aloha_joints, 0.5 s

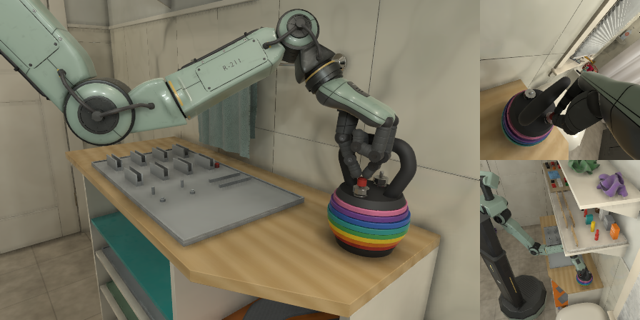R joints 70 31 86 -25 -86 37, 241 -659 164, -2 -5 -100, -37 -93 5, 0, tips 20 44 147, 23 63 148, 9 53 79, -13 50 71. Torso joints 642. Base. Camera -331 -515 345, 95 13 -29, 14 -99 1
[1.219, 0.534, 1.506, -0.444, -1.493, 0.640, 0.00, 0.020, 0.044, 0.147, 0.023, 0.063, 0.148, 0.009, 0.053, 0.079, -0.013, 0.050, 0.071, 0.642, 0.000, 0.000, 0.000]

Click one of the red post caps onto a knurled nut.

[1.215, 0.535, 1.507, -0.445, -1.497, 0.642, 0.12, 0.020, 0.033, 0.148, 0.021, 0.079, 0.150, 0.007, 0.052, 0.089, -0.013, 0.049, 0.079, 0.642, 0.000, 0.000, 0.000]
